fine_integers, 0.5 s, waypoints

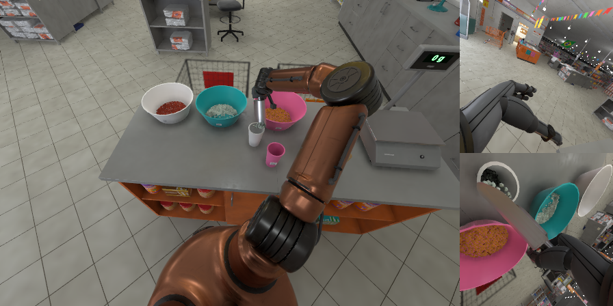R 462 -620 246, 3 -86 -51, 78 34 -53, 0, tips 28 53 93, 18 35 53, 6 33 53, -8 31 48. L 499 396 347, 73 -63 -28, -64 -77 8, 81, tips 13 10 103, 18 -89 104, 3 -89 105, -11 -90 102. Camera 36 -46 770, 44 -37 -82, -64 -77 0
46202,-62019,24629,10178,21693,-12129,0,2769,5340,9267,1799,3532,5326,565,3311,5251,-824,3095,4828,49864,39609,34669,20854,-6875,15236,8060,1259,1026,10332,1775,-8897,10428,333,-8946,10526,-1057,-9014,10208

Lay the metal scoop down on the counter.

47487,-59714,24957,8262,21060,-13448,0,2603,5857,8964,1819,3511,4990,543,3410,5141,-846,3325,4672,49836,39609,34702,20851,-6883,15236,8060,1259,1026,10332,1775,-8897,10428,333,-8946,10526,-1058,-9014,10208
